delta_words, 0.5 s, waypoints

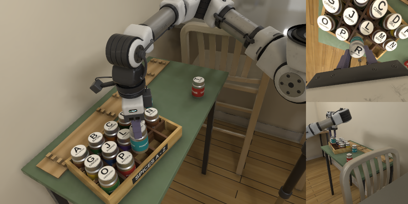R -71 432 438, 0 100 0, -9 0 100, 43. Base. Camera 585, -4 62 78, 100 7 0

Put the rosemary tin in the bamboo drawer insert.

R down 45 tipaway 0 close 9 B500500500
